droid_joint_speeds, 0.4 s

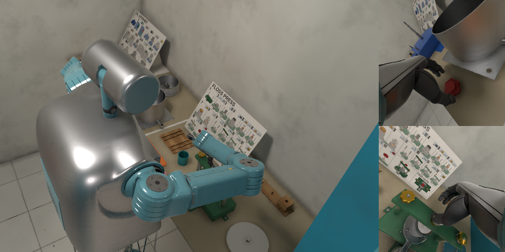R joints 82 11 -111 94 38 -71 102, 477 5 208, 0 1 -100, 100 0 0, 41, tips 21 25 123, 24 81 125, 6 81 125. L joints 21 71 -69 81 18 -48 122, 315 598 48, 0 1 -100, -38 -92 -1, 68, tips 15 -5 124, 24 -88 126, 6 -88 125. Torso joints 436. Base. Camera -200 -653 1264, 45 58 -68, 84 -53 10

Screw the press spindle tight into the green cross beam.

[0.03, 0.00, -0.05, 0.10, -0.01, -0.05, 0.09, 0.41, 0.030, 0.003, 0.004, 0.000, 0.000, 0.000, 0.000, 0.000, 0.000, 0.01, 0.00, 0.00, -0.02, 0.01, 0.02, -0.02, 0.29, 0.000, 0.000, 0.000, 0.000, 0.000, 0.000, 0.000, 0.000, 0.000, -0.002, 0.000, -0.001, -0.003]
